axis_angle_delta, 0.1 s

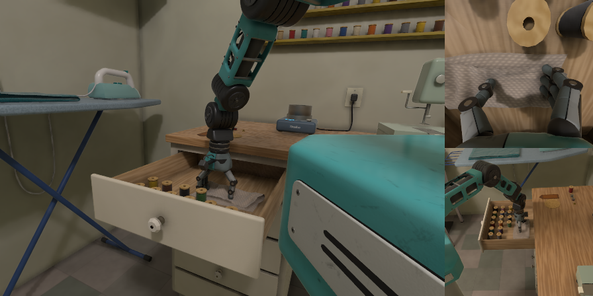R 583 149 650, 1 2 -100, 60 80 2, 71, tips 0 -45 121, 19 42 123, 0 40 123, -19 41 123. Camera -28 276 936, 95 -21 -24, -21 -98 4

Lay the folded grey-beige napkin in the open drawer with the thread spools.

position: 0.3 0.3 -0.2; rotation: 0.83 -0.56 0.01 0.3; gripper: 7.9; thumb: 0.0 -0.2 0.0; index: 0.0 0.5 -0.1; middle: 0.0 0.6 -0.1; ring: 0.0 0.2 0.0
